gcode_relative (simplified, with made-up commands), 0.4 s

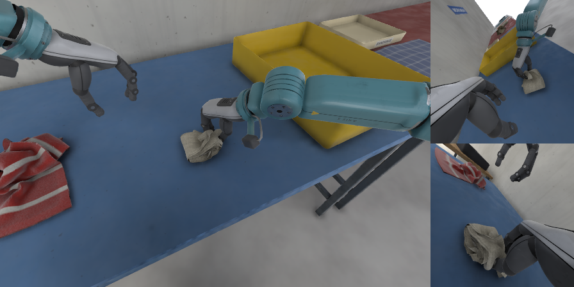R 561 6 28, 10 14 -99, 57 81 17, 10, tips 16 27 125, 21 54 125, 4 50 127. L 526 196 162, 1 0 -100, -73 69 -1, 51, tips 15 -13 125, 21 -80 125, 4 -80 125. Base. Head 0 50. Camera 212 0 408, 64 0 -77, 0 -100 0

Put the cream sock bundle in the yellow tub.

T1 G91 G1 X16.8 Y4.3 Z76.6 A0.0 B0.5 C-2.0 S0.0
T2 G91 G1 X0.0 Y0.0 Z0.0 A0.0 B0.0 C0.0 S51.9
